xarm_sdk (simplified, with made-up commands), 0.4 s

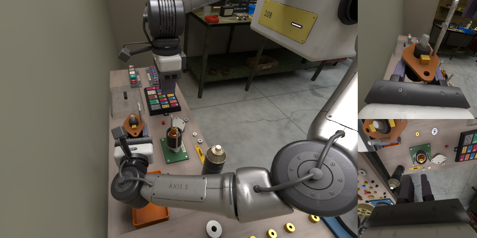R 455 59 319, 1 0 -100, 0 -100 0, 19. L 561 104 212, -12 -99 0, -99 12 0, 43. Base. Camera 542 468 591, -21 -69 -69, -96 27 3
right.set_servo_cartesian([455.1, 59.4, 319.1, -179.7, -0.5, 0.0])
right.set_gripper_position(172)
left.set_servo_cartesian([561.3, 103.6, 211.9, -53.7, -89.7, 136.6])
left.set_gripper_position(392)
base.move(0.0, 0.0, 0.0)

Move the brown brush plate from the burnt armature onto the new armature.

right.set_servo_cartesian([528.1, 96.9, 367.6, -179.7, -0.2, 0.0])
left.set_servo_cartesian([561.7, 104.0, 212.7, -67.8, -89.7, 150.8])
left.set_gripper_position(305)
